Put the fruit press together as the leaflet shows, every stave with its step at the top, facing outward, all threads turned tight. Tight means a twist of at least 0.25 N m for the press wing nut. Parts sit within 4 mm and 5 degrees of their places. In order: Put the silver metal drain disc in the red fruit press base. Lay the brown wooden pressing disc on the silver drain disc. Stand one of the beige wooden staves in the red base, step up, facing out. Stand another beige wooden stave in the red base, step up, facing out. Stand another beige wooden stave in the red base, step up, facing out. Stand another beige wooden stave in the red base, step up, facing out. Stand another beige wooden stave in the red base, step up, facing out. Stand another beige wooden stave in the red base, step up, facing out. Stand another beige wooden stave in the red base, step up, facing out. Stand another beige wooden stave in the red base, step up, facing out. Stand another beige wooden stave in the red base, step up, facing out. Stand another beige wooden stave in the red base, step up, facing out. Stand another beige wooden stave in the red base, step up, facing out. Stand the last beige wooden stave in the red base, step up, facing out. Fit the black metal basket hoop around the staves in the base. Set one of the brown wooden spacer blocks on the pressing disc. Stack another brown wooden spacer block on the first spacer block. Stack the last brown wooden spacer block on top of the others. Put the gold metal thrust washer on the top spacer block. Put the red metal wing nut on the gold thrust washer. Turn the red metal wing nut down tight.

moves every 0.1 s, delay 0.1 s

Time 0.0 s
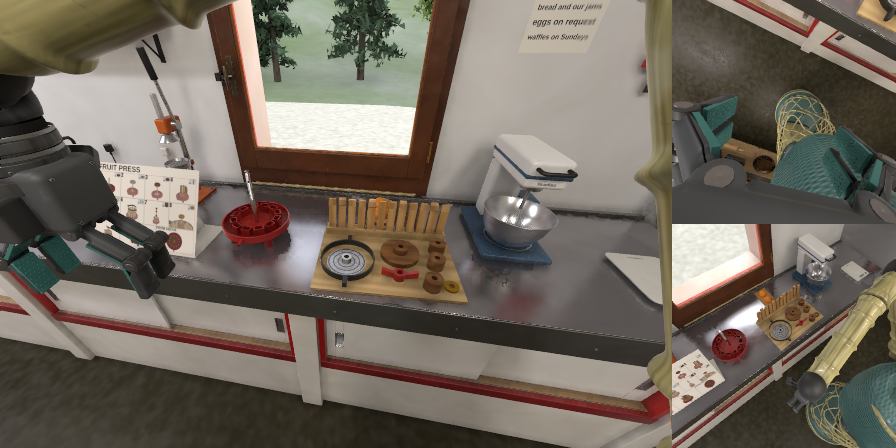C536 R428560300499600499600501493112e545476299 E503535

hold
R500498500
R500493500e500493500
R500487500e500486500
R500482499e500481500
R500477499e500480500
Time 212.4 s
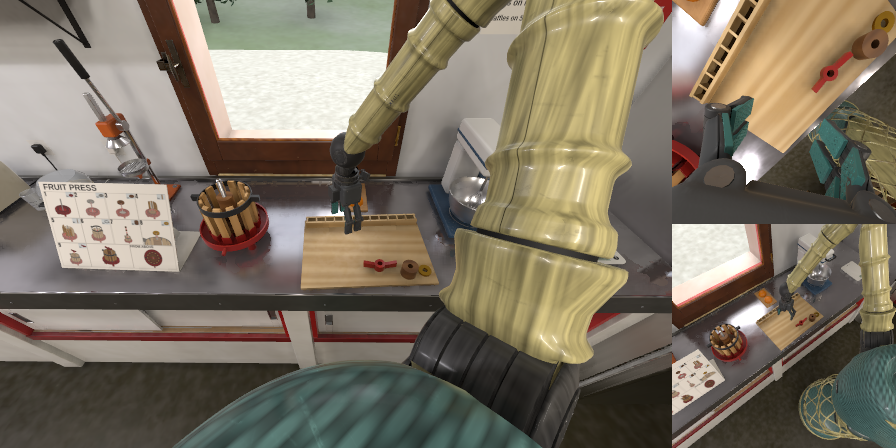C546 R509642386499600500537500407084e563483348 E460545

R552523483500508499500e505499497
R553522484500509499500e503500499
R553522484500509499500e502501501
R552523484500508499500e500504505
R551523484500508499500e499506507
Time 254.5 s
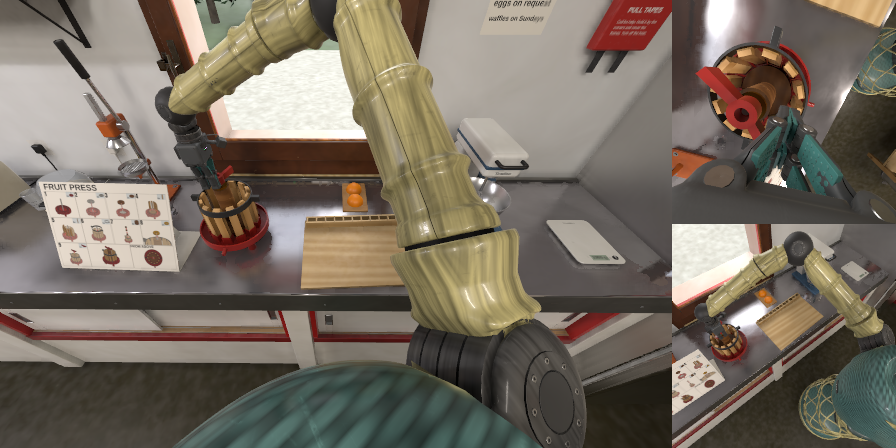C546 R395620409500600500504500400000e497513370 E460545

R470501530500495500500
R485501540500495500500e482525507
R500501543500494501500e494520508
R518501540501494501500
R532500531501495500500
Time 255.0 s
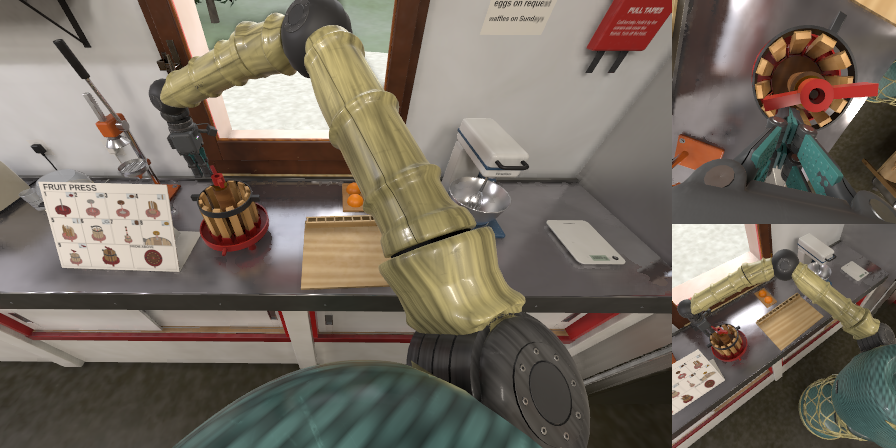C546 R391621429500600500515500401000e491525374 E460545

R541499515500495500500
R544500500500495500500
R539500484501495500500
R531499470500494500500e535477497
R517499460500494500500
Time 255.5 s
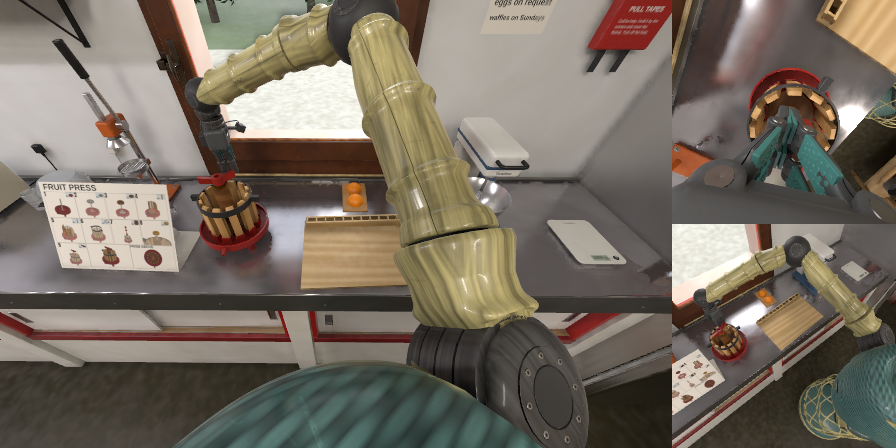C546 R411621427499600500525501403000e511518377 E460545

R502499454500495499500
R484499458499495499500
R470500467499494499500
R459501482499494499500
R455501497499495500500
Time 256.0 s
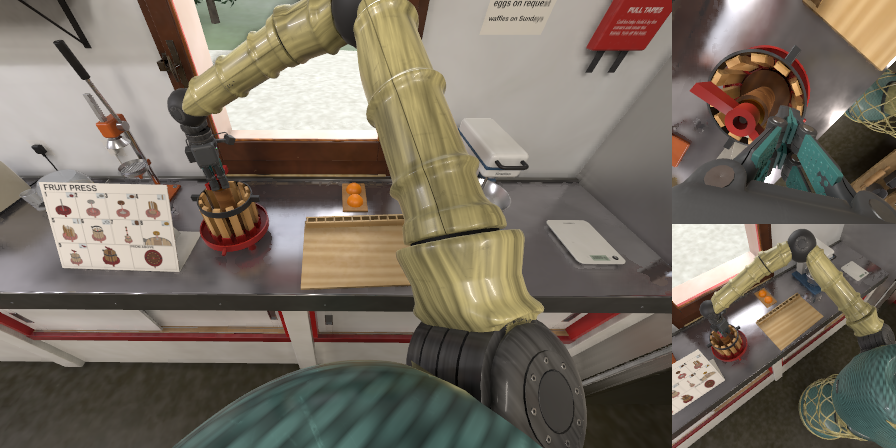C546 R401621408500600500535500406000e505514374 E460545

R459501513500495500500e463519498
R467501526500494500500e468522500
R481501537500495501500e480524505
R495501544500495501500
R514501542500494501500
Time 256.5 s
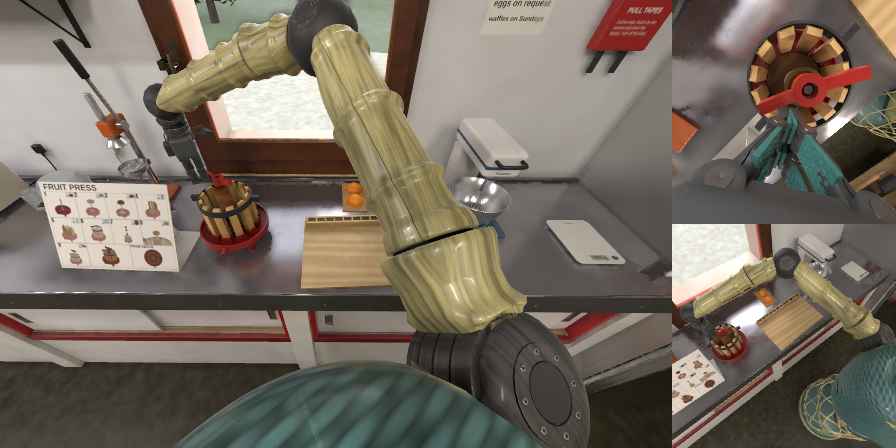C546 R388621424501600499544499410000e491526375 E460545

R528500534501494501500
R539499520501495500500
R544499505501495500500
R541500488500495500500e541482503
R534500473500495500500e536479499
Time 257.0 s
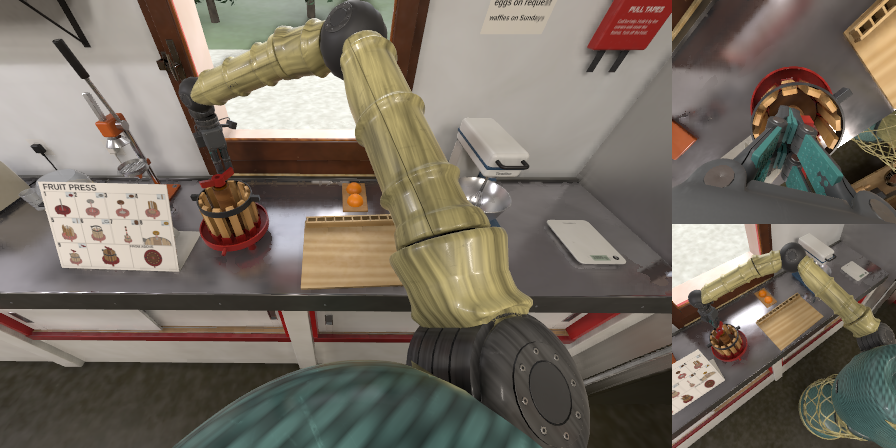C546 R408622431500600500553500415000e508524379 E460545

R520499462500495499500e526481496
R507499456500494499500e513484494
R489499457499494500500e496488493
R475500463499495499500
R465501476499495499500
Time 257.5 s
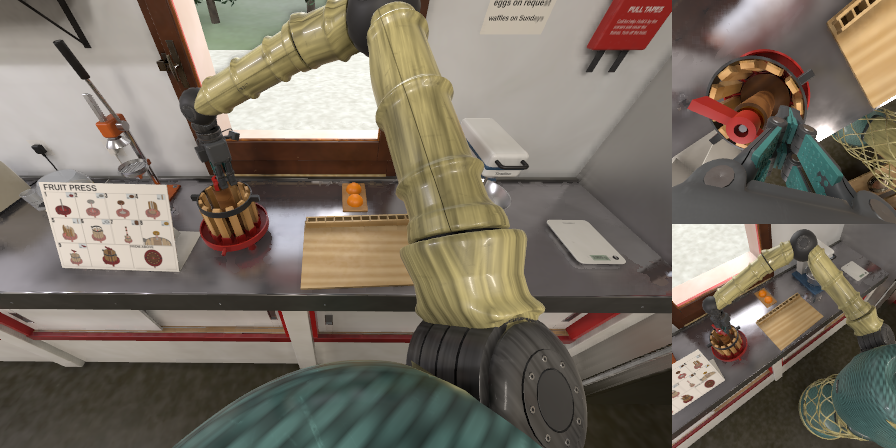C546 R408622410500600501562501421000e512516376 E460545

R464501488499495500500
R473501498
R482500503500498500500
R491499503
hold
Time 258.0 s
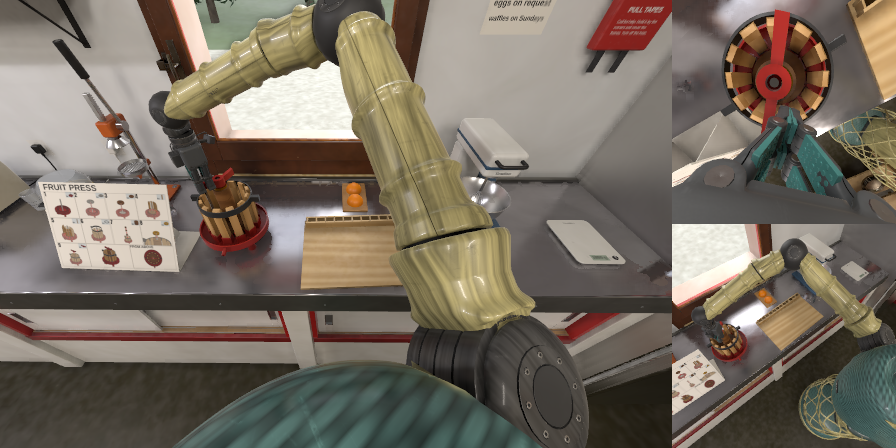C546 R395622408501600500566499425000e501520375 E460545

hold
R500500499
hold
hold
hold
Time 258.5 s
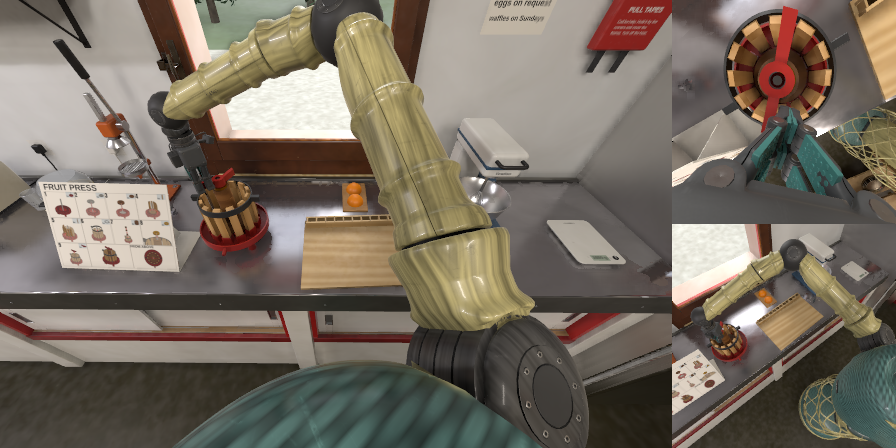C546 R395622408500600500566500425000e501520376 E460545

R500500500
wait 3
R501494499
R503488499
R505482503
R507480508500500500540
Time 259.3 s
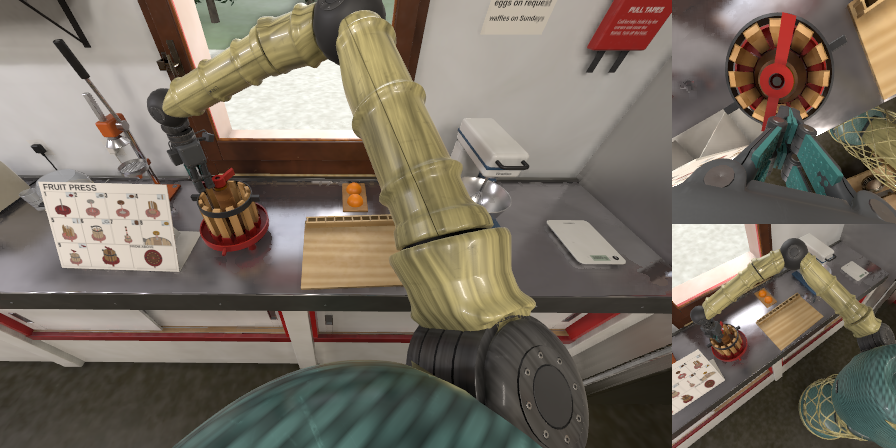C546 R396619409500600500566500425000e503518375 E460545

R508486520500500500540
R508495528500500500540
R506500524500500500536
R504501514
R502500506e498499499
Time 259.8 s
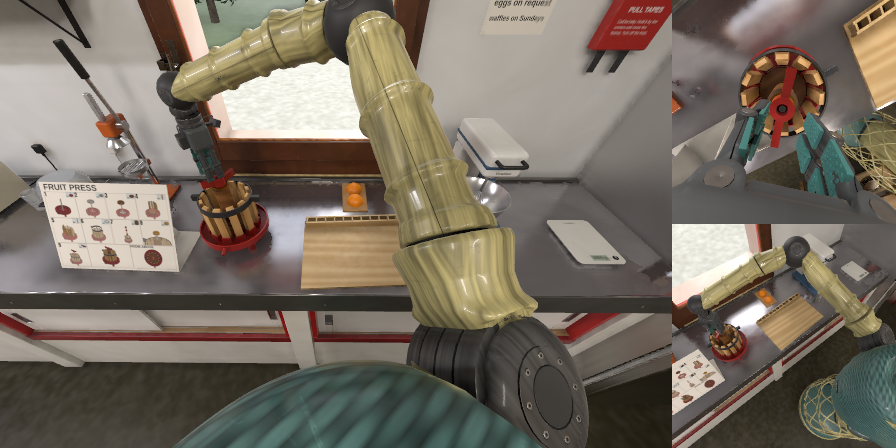C546 R400614419500600500566500425060e506520377 E460545

R500499502e497498498
hold
R500500500
hold
hold
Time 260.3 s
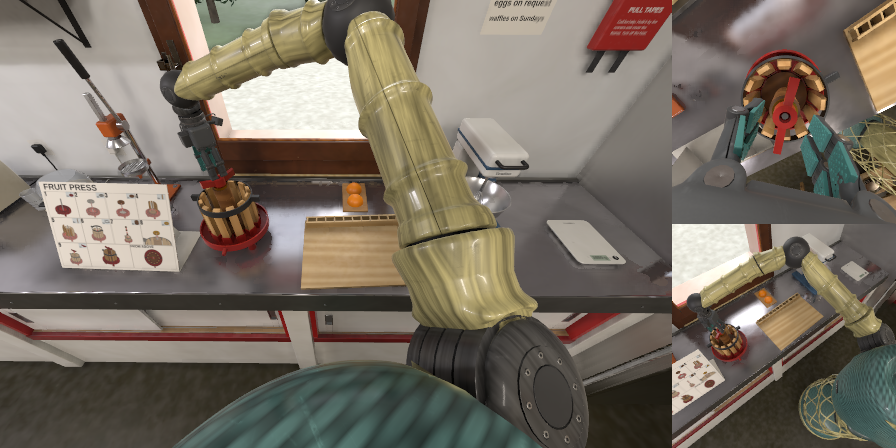C546 R400614421500600500566500425060e506520377 E460545

hold
hold
hold
hold
R500505500500498500494
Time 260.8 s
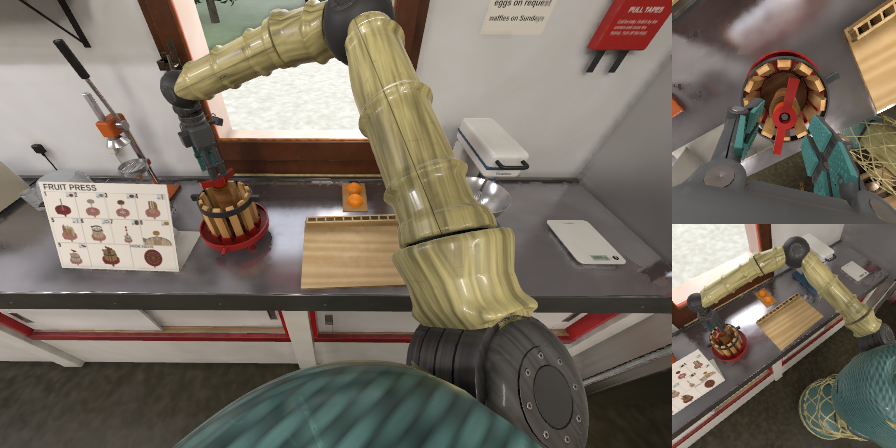C546 R400614421500600500566500425060e506520377 E460545

R500511499500495500500
R500515499500495500500
R500516500500497500500
R500515500
R500512499
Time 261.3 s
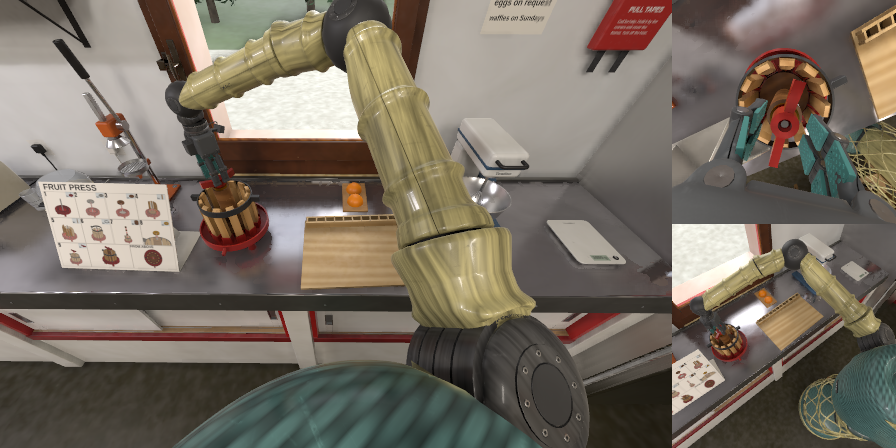C546 R400622421500600500571500429054e505524378 E460545

R500506499
R500501499
hold
R500500499500500500460
R499500499500500500460
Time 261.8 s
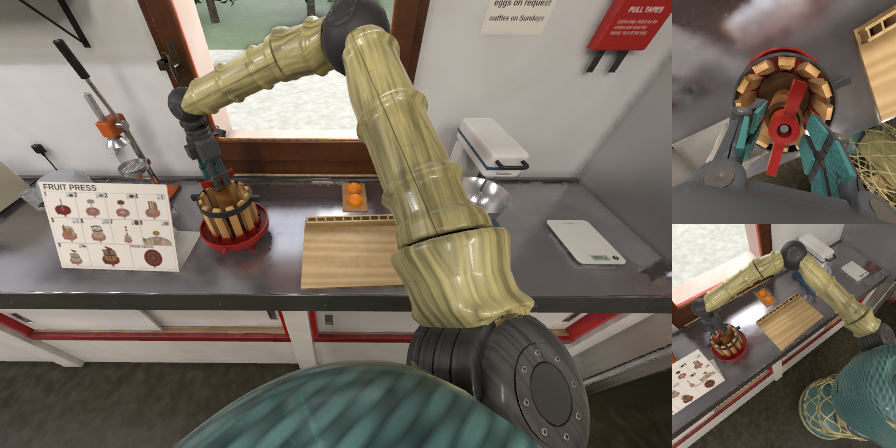C546 R400624421500600500571500429050e505524379 E460545

R499500500500500500460
R500499499500500500466
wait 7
R500498499
hold
hold
R500498499500508500500
R500498499500518500500
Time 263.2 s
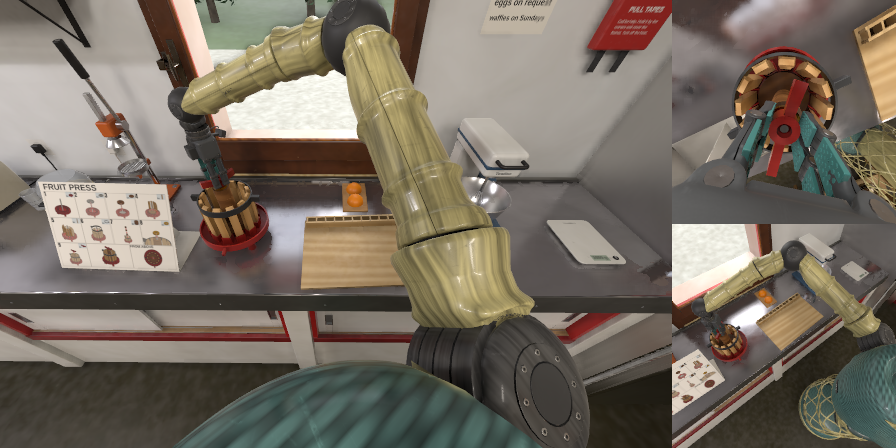C546 R400624421500600500567500426033e505524378 E460545

R500499499500531500500
R500499499501542500500e490486490
R500499499501548500500
R500499499501551500500e487483486
R501499499501551500500
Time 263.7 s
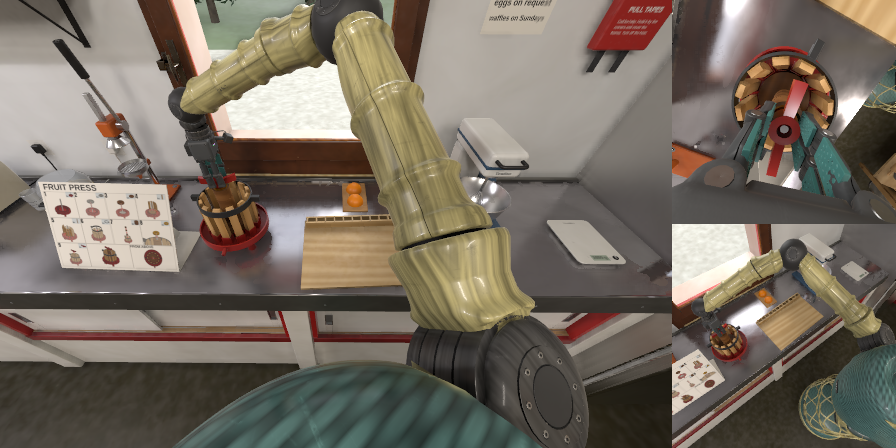C546 R400624421500600499494499400033e499518374 E460545

R501499499501550500500e485483485
R501499499501546500500
R500499499501540500500
R500499499501535499500e495497496
R500499499500531499500
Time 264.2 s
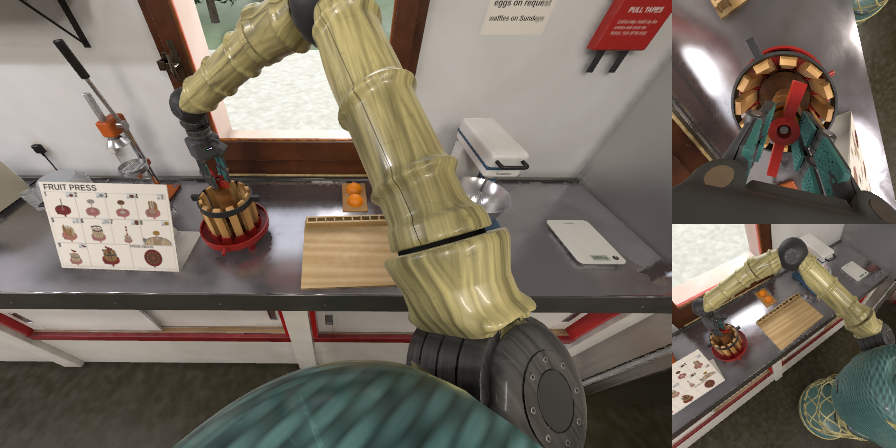C546 R400624421499600500426500432033e494512368 E460545

R500499499500522500500
R500499499500514500500
R500499499500509500500
R500499499500505500500e504502503
R500499499500503500500e507505506
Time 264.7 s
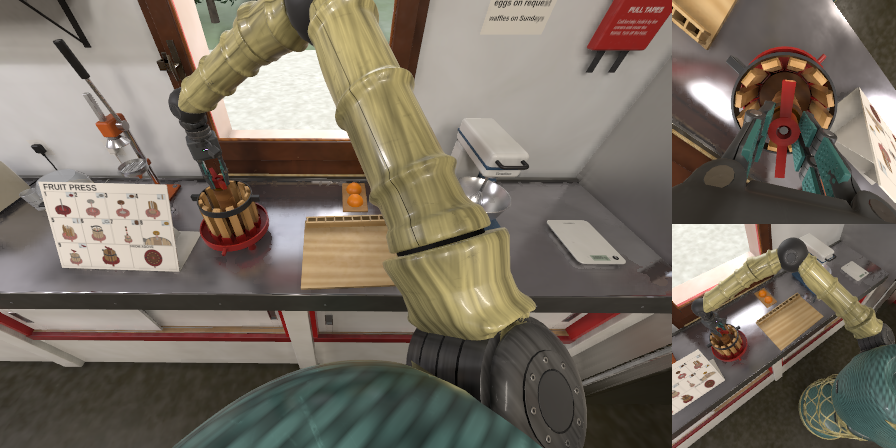C546 R401624421500600500410500457034e493512368 E460545

R500499499500503500500e506504505
hold
hold
hold
R499499499500503500500
R500499499500506500500
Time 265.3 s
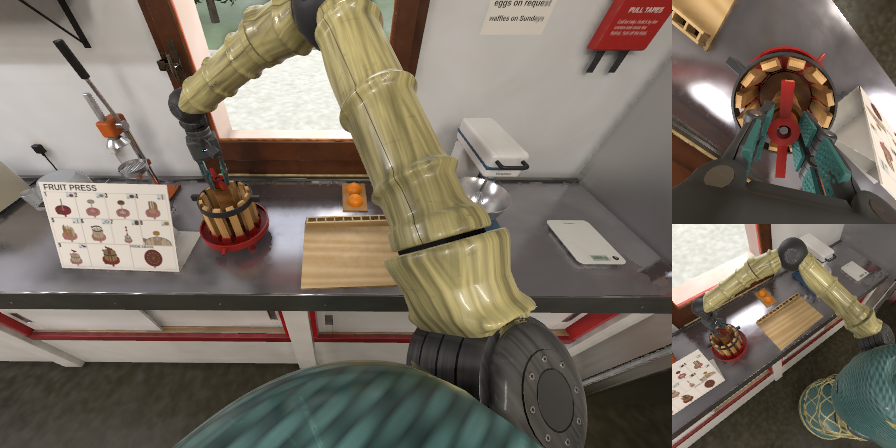C546 R400624421500600500409500458034e495513369 E460545

R500499499500510500500
R500499499500513500500
R500499499500513500500
R500499499501513500500
R500499499501510500500
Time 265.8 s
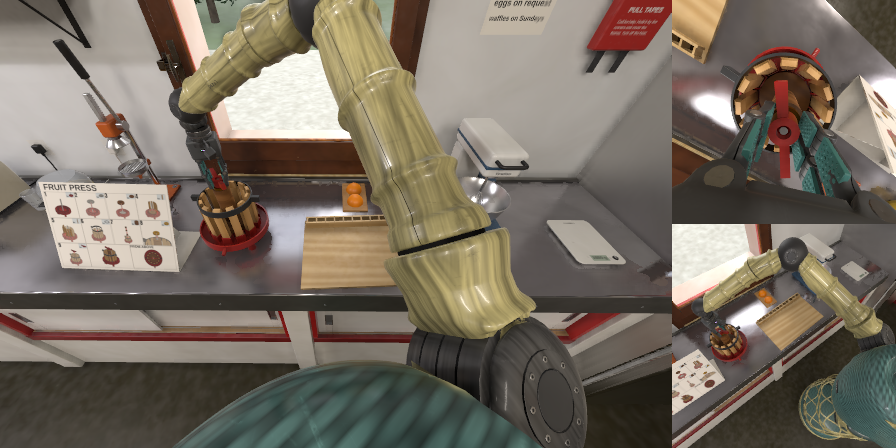C546 R400624421500600500403500476034e493511368 E460545

R500499499500507500500
hold
hold
R500499499500503500525
hold
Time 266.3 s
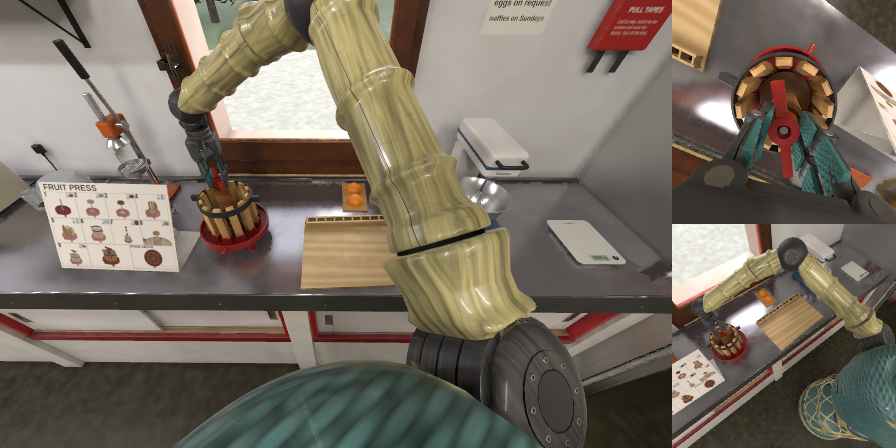C546 R400624421500600500402500481033e493511367 E460545

hold
hold
R500499500
R500493500
R500484499
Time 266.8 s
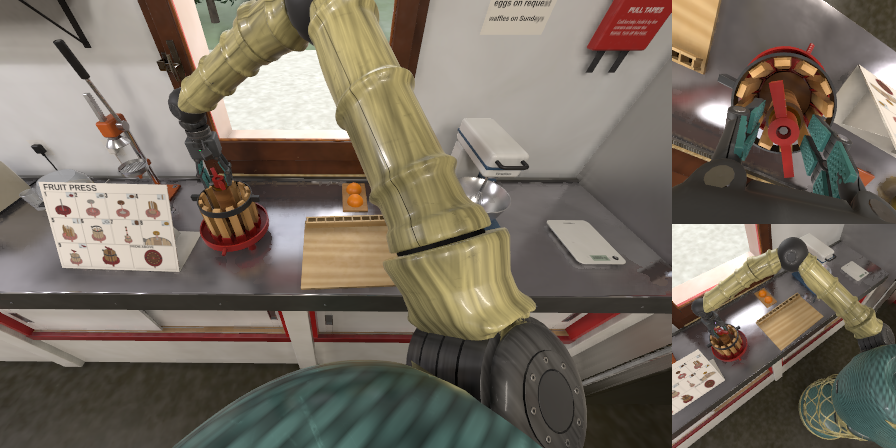C546 R400624421500600500401500483059e493510367 E460545

R499472498e512494501
R499463497e516493501
R501463490
R501468479
R500474469
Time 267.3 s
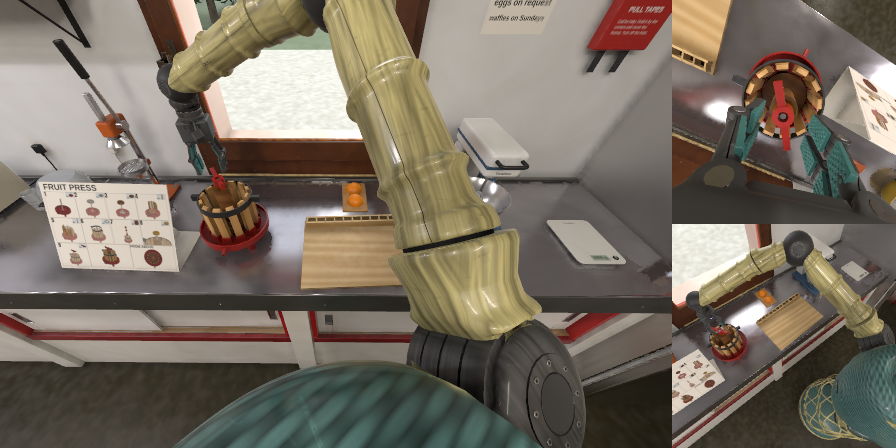C546 R400607417500600500401500483059e499503364 E460545

R501481465
R501488471
R501492482
R500497492
hold
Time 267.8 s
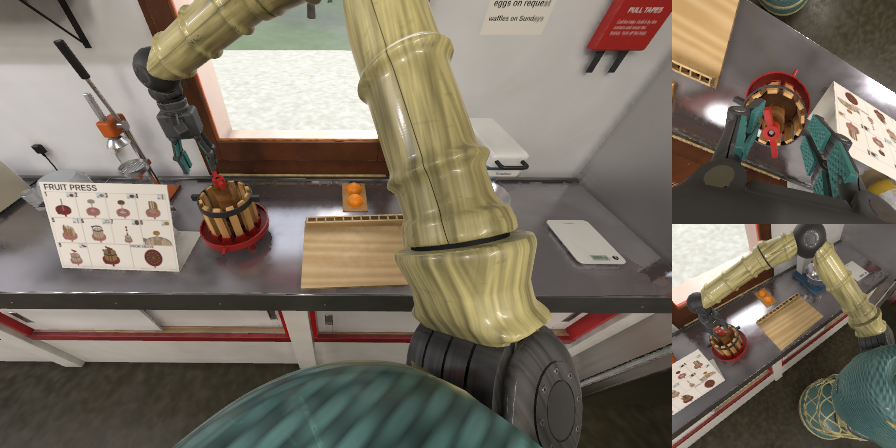C546 R401599403500600501401500483059e503495359 E460545

hold
R500499500
hold
hold
hold
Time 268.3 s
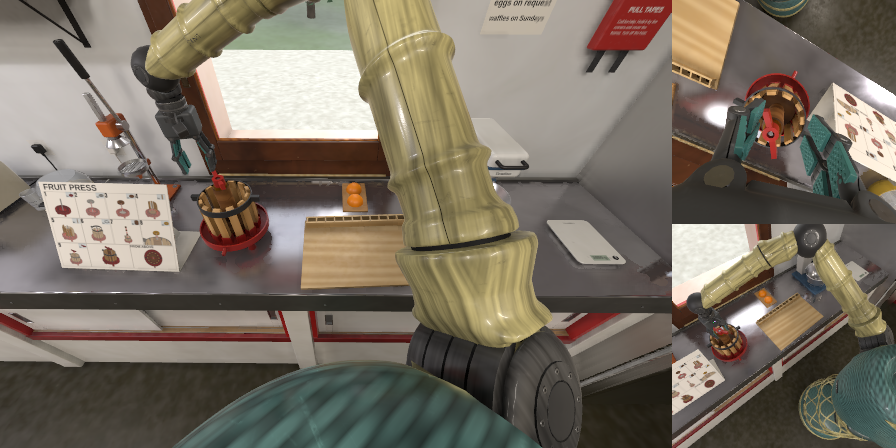C546 R401599403500600500401500483059e503496359 E460545

hold
hold
hold
hold
hold
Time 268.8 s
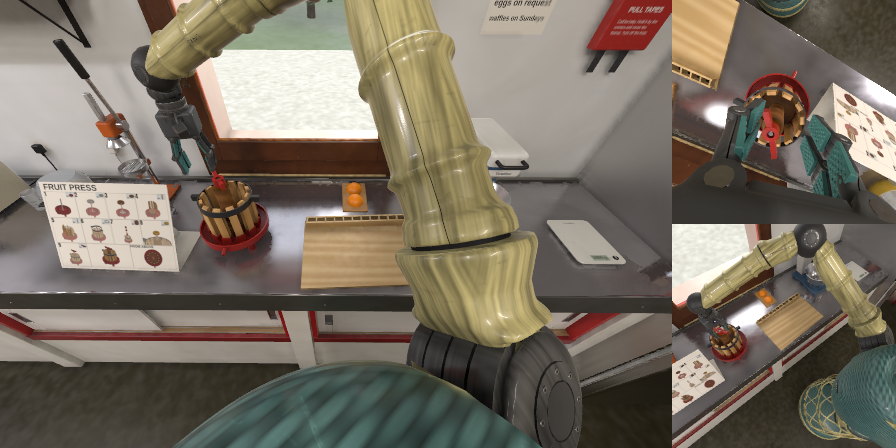C546 R401599403500600500401500483059e503496359 E460545

hold
hold
hold
hold
hold
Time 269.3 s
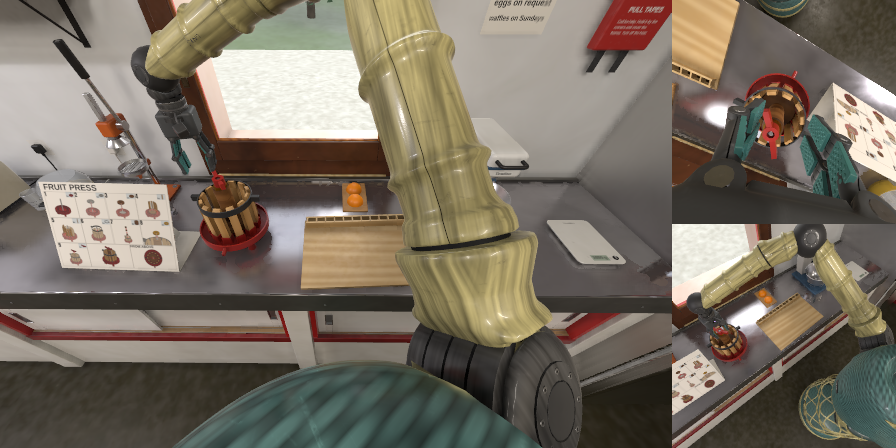C546 R401599403500600500401500483059e503496359 E460545

done
